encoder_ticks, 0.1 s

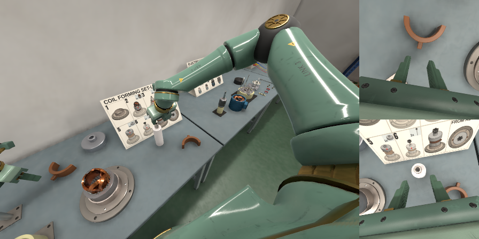R joints 117 29 -128 109 -121 57 -123, 515 -125 231, 43 9 -90, 25 -97 2, 46. L joints 96 53 -124 70 -87 59 141, 541 423 111, 17 -10 -98, -56 -83 -1, 36. Torso joints 435. Base. Camera 111 -36 616, 65 -31 -69, -44 -90 0
3381,2375,595,3283,675,2699,645,46,3138,2646,639,2840,1055,2715,3652,36,435,0,0,2048

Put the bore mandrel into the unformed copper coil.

3364,2366,594,3264,671,2691,645,46,3117,2633,645,2821,1064,2704,3648,36,435,0,0,2048
